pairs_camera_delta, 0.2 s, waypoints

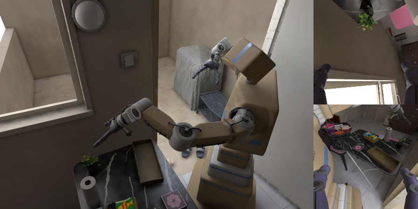R 291 -149 1300, -43 83 -34, -87 -29 40, 126, tips 0 -74 146, 0 74 147. L -273 145 1072, -75 46 48, -15 59 -79, 126, tips 0 75 146, 0 -74 147. Camera 1742, 1 -80 -60

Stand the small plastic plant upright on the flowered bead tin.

R: position x=+0 y=+32 z=+24 | L: position x=+0 y=+32 z=+24 rotation rx=+0.1 ry=-0.1 rz=+0.2
